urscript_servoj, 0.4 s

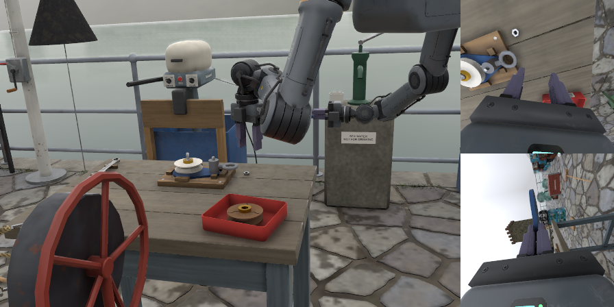R joints 10 8 24 53 -65 14 -111, 567 -239 106, 80 60 0, 0 0 -100, 8. L joints 0 25 -31 116 61 -114 75, 360 235 132, 0 0 -100, -99 -17 0, 50. Torso joints 613. Base. Camera -618 1027 507, 77 -56 -30, -61 -79 -6
servoj([0.1752, 0.1366, 0.4178, 0.9181, -1.1369, 0.2458, -1.9398]) # right
rq_move(234) # right
servoj([-0.0063, 0.4285, -0.5419, 2.0249, 1.0606, -1.9898, 1.3044]) # left
rq_move(118) # left
set_torso([0.613])
set_base([0.000, 0.000, 0.0000])

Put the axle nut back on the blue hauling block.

servoj([0.1790, 0.1372, 0.4148, 0.9082, -1.1382, 0.2555, -1.9462]) # right
rq_move(255) # right
servoj([-0.0069, 0.4293, -0.5398, 2.0248, 1.0608, -1.9900, 1.3022]) # left
set_base([-0.013, 0.017, 0.1500])
